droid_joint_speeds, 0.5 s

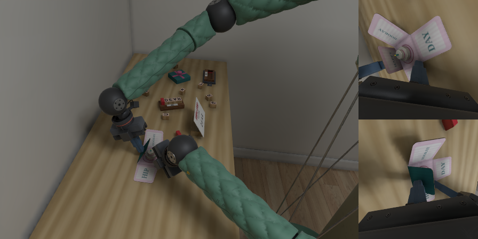R joints 62 19 -91 67 85 -84 -43, 776 -42 45, -37 -1 -93, -93 -1 37, 0. L joints 16 21 -44 97 28 -58 88, 705 -2 16, 40 -41 -82, -58 58 -58, 0. Torso joints 945. Base. Camera 607 608 717, 5 -78 -63, -99 -10 5

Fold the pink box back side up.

[0.08, 0.00, 0.02, -0.10, -0.16, 0.20, 0.01, 1.00, 0.01, 0.03, -0.01, 0.04, 0.01, -0.02, 0.03, 1.00, 0.001, 0.000, 0.000, 0.000]
